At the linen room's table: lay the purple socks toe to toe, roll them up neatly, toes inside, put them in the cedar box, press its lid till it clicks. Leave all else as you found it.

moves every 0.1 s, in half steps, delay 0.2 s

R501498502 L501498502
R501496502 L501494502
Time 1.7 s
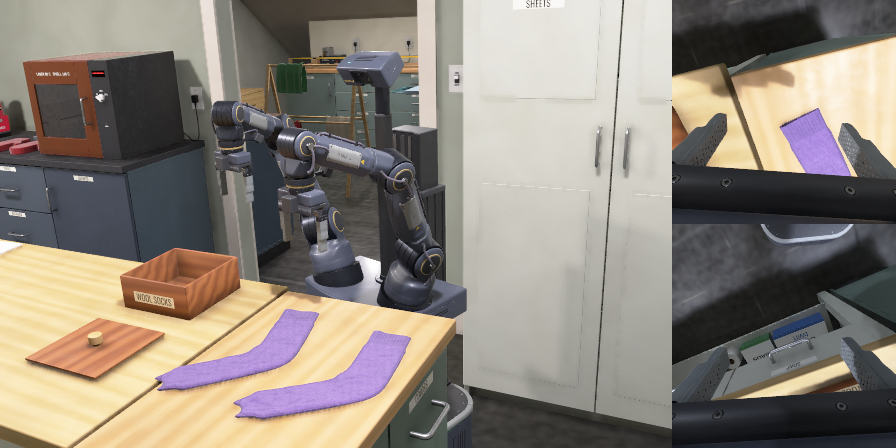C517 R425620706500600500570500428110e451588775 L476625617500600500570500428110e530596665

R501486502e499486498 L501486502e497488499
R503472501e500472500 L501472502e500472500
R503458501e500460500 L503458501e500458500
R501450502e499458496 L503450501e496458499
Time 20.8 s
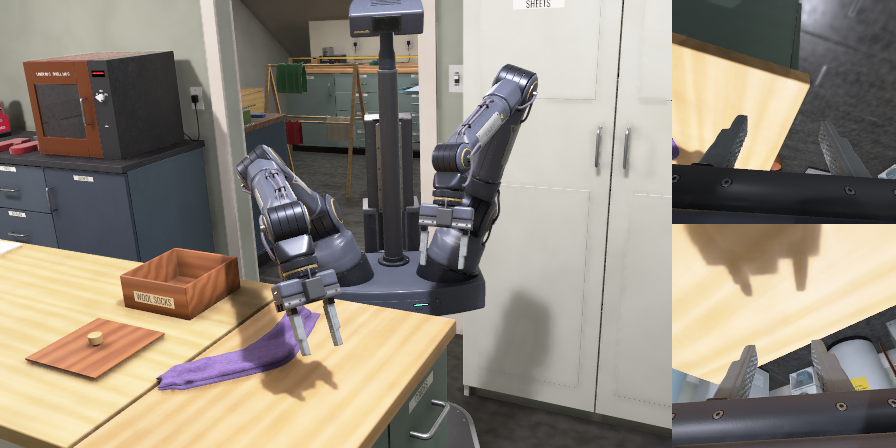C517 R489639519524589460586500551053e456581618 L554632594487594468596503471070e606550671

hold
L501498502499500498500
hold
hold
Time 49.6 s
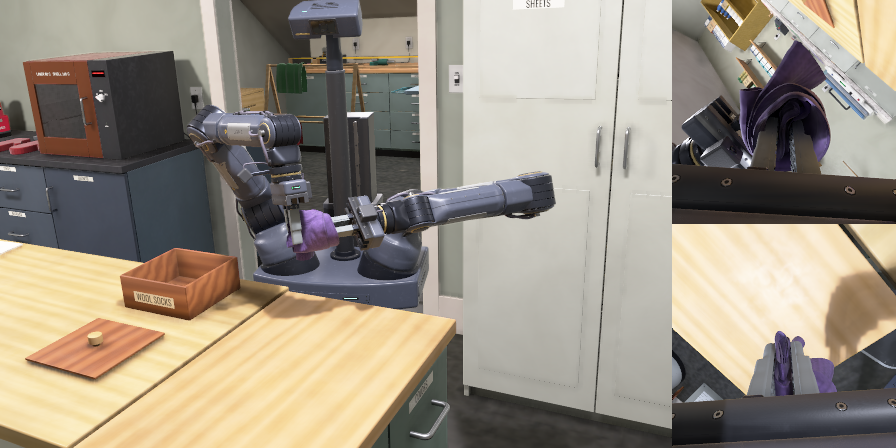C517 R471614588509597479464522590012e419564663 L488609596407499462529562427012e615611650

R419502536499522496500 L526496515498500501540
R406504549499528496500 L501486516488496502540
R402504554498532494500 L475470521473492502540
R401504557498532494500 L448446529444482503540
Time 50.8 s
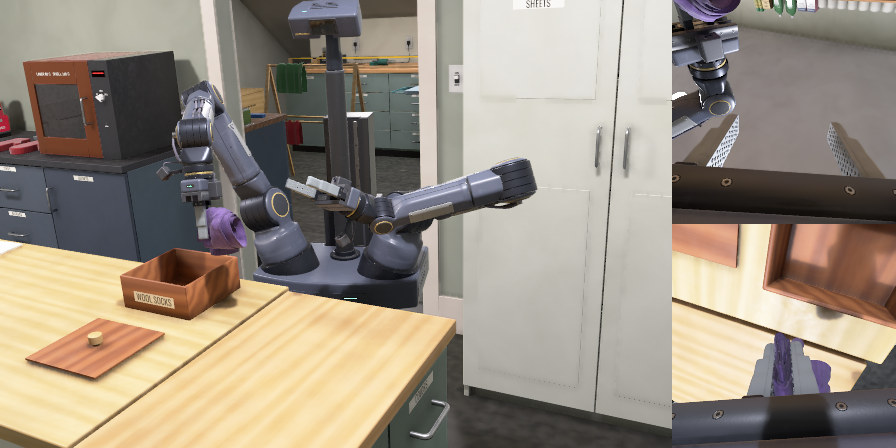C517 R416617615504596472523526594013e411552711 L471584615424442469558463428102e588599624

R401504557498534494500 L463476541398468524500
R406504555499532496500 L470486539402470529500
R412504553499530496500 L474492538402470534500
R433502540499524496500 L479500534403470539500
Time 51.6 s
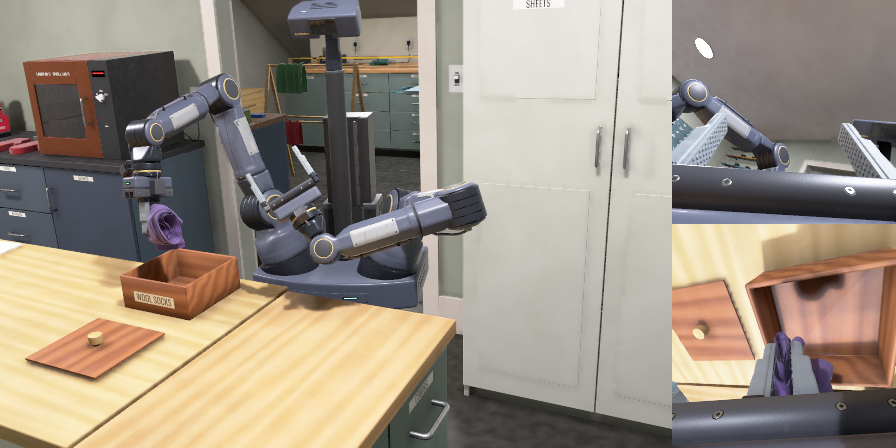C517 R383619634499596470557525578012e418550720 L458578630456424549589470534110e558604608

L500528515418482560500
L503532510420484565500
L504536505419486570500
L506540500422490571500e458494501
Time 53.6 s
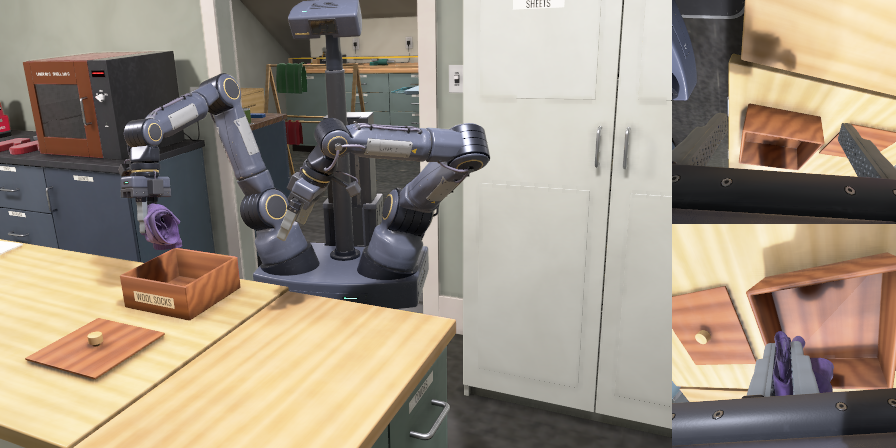C517 R382619634499596471557525578012e418550720 L469614611455589507471493405110e570575629

L503500501500500500500
hold
L501498504
hold
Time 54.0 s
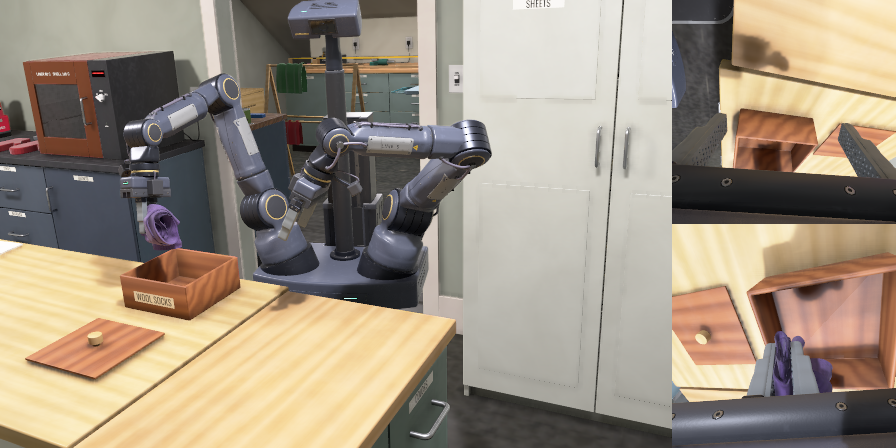C517 R382619634499596471557525578012e418550720 L470615611455589506471492405110e570575630

R503498501
hold
L503498501
hold
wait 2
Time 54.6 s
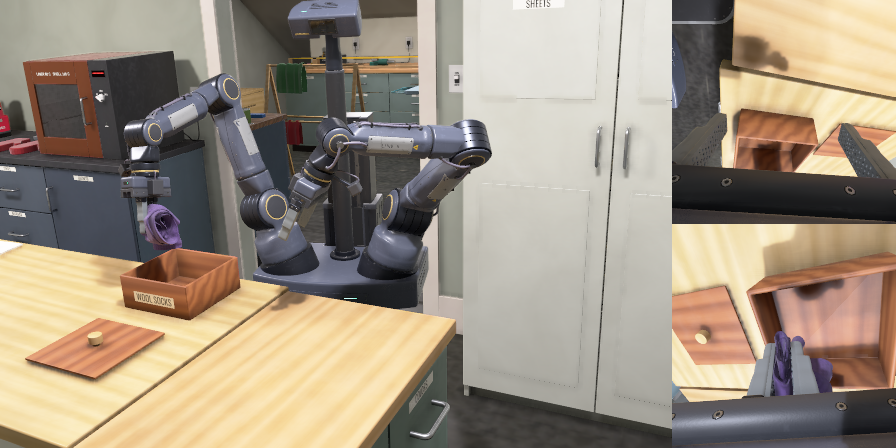C517 R382619634499596471557525578012e418550720 L470614611455589506471492405110e570575630

hold
R503516503501502497500
R503536503503502497500
R504562501504504494500
R504578501504504494500
R507584502504504494500
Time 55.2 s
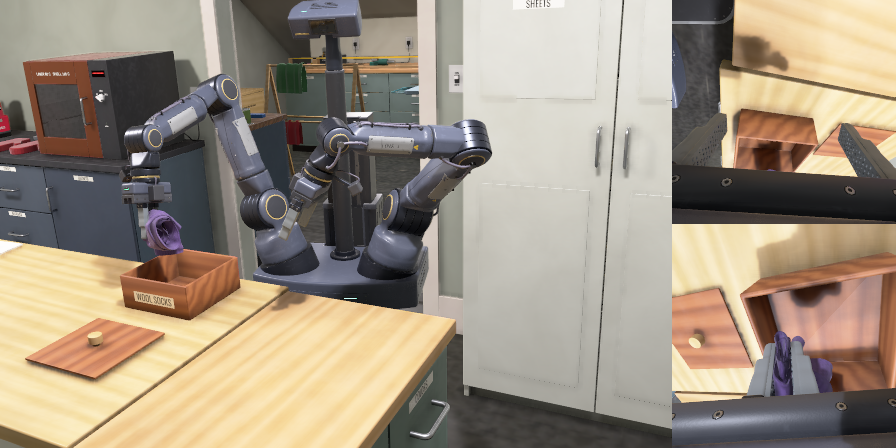C517 R383626634501596473558522578012e416550718 L470614611455589506471492405110e570575630

R508582506505502496500
R513572515503502497500
R518558524
R524548528
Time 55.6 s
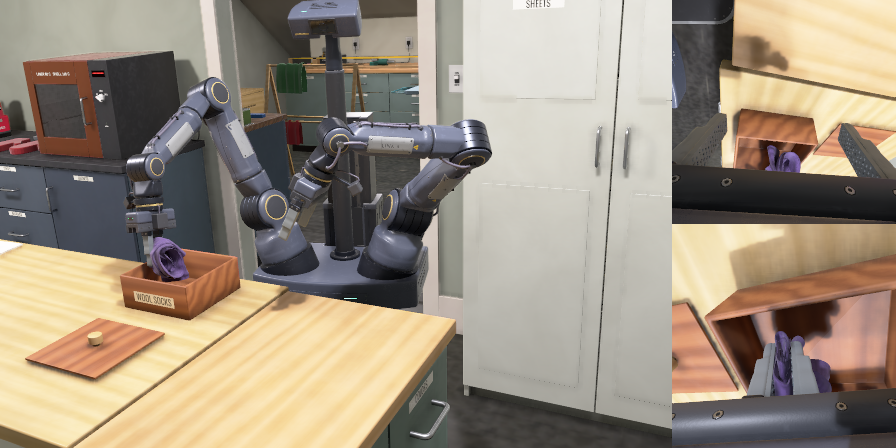C517 R384643635503597476560517578012e411552714 L470614611455589506471492405110e570575630

R524536530
R525528532
R523522533
R519516527
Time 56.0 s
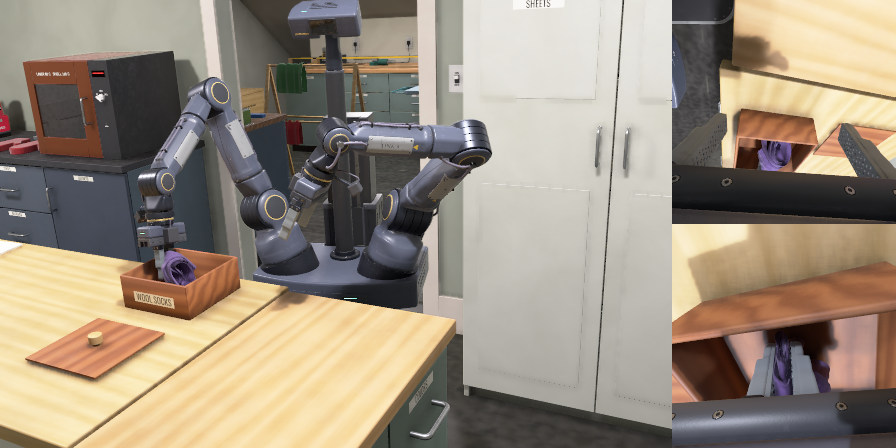C517 R389652641503597475560518578012e413551715 L470614611455589506471492405110e570575630

R514510519502502499538
R509506510
hold
hold
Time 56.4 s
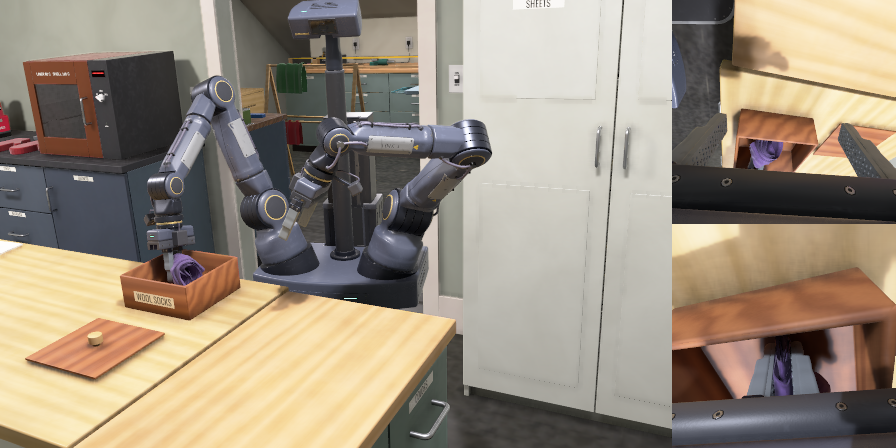C517 R392654645503597476560517578012e414551717 L470614611455589506471492405110e570575630

R501498502
hold
hold
hold
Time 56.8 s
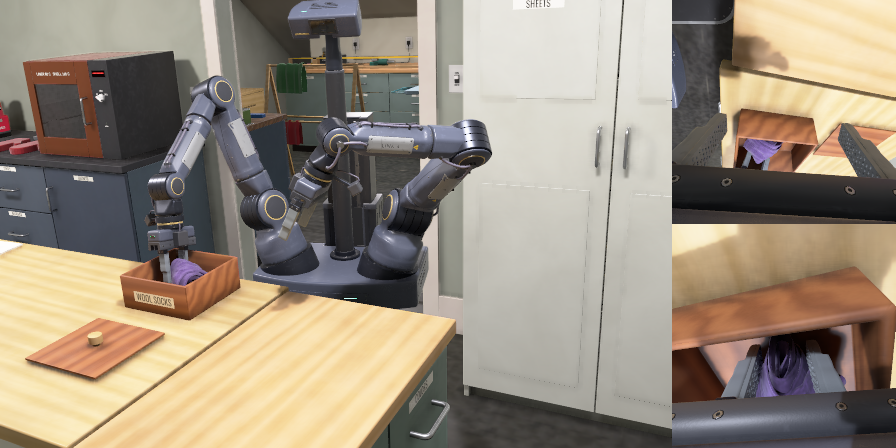C517 R392654645504597476560517578050e414551717 L470614611455589506471492405110e570575630

hold
hold
hold
hold
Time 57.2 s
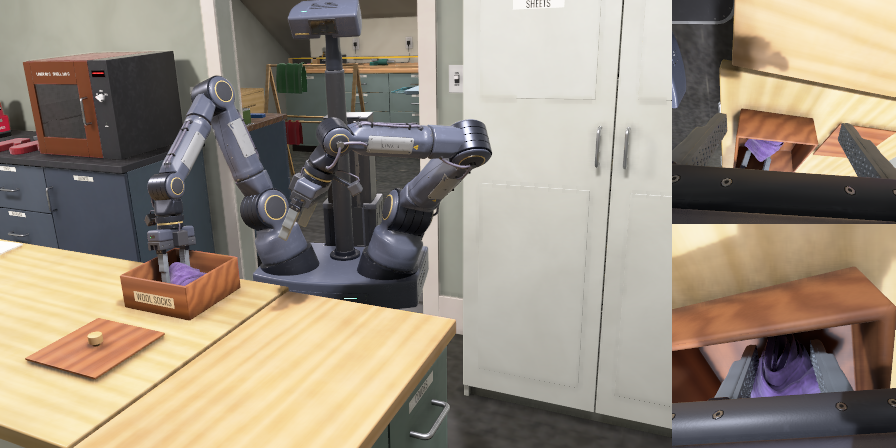C517 R392654645504597476560517578050e414551717 L470614611455589506471492405110e570575630

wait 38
R501498502
R499490504
R497480509
R494462514
R493444519
R492424521
R492414520501500502500e545494530
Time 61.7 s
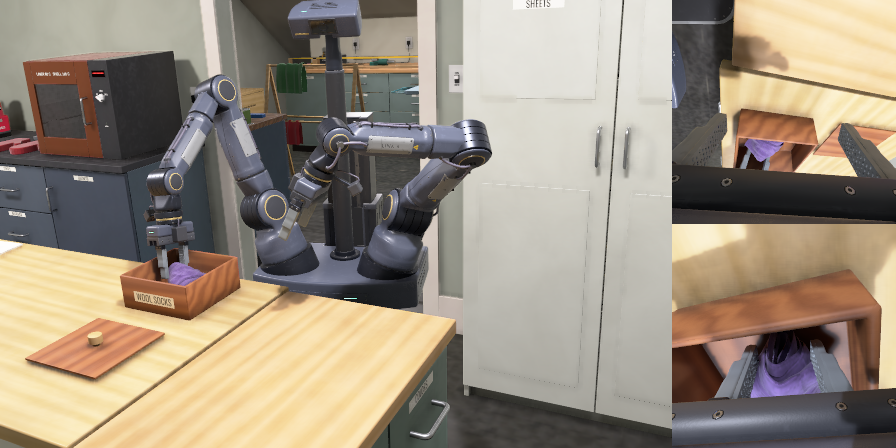C517 R391649646503597476560517578050e419550721 L470614611455589506471492405110e570575630

R487416500504500505500
R479426475507502508520
R472442446510504512500
R466454427511508513500
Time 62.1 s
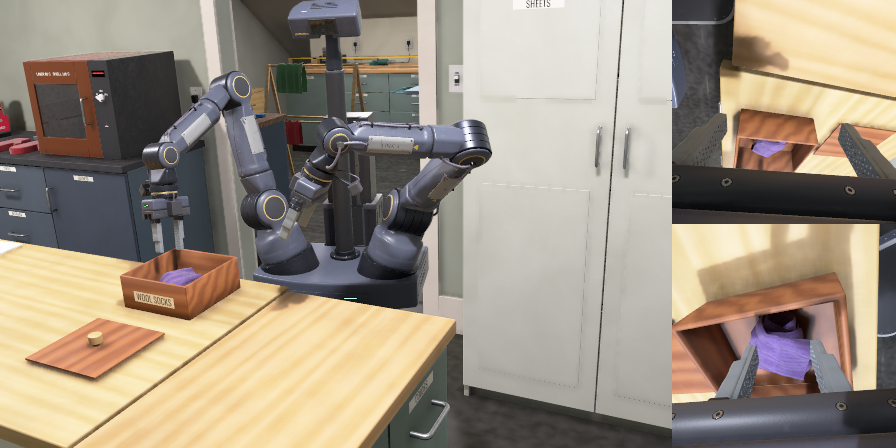C517 R389632648501597478560517578050e424549725 L470614611455589506471492405110e570575630

R469472417509520510500
R473488416504534505500
R477504415497548499500
R480516418493558492500
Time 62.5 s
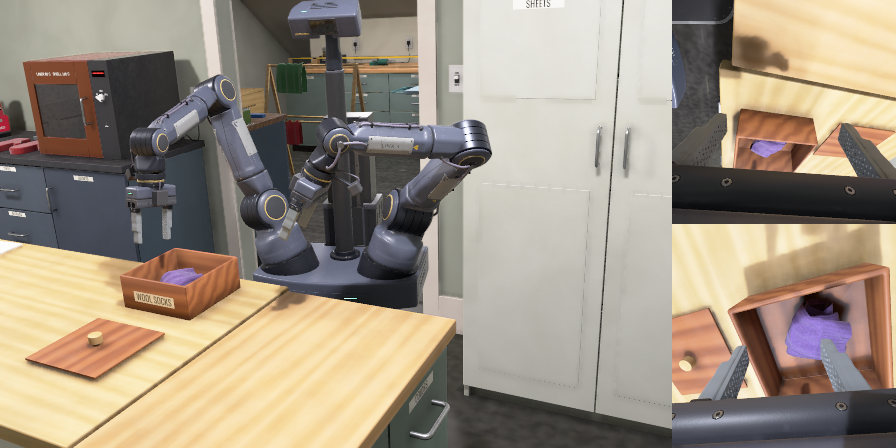C517 R382624632492599485567516572070e410552712 L470614611455589506471492405110e570575630

R482522418493564490500
R484524417491564490500
R484524417491564490500
R483524415490566488500
